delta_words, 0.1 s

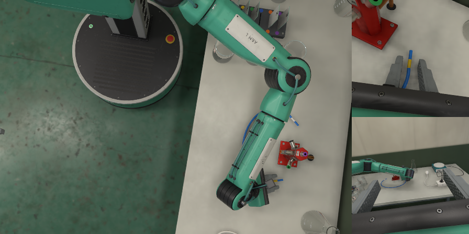R -382 715 -12, 97 7 -24, -24 -9 -97, 110. L 324 1154 -95, 76 64 11, 15 0 -99, 26. Camera 1169, 0 99 10, 100 0 0

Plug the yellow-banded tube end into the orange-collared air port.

R right 0 L down 3 away 1 tipaway 0 close 26
